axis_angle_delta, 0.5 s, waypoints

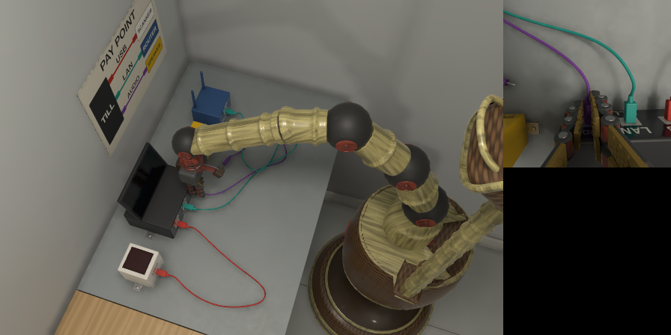R 666 202 54, 0 0 -100, -13 99 0, 9. Camera 234 709 1408, 21 -42 -88, -90 -43 -1

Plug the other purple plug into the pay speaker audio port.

position: 0.0 0.0 0.0; rotation: -0.17 -0.95 -0.28 0.2; gripper: 4.2
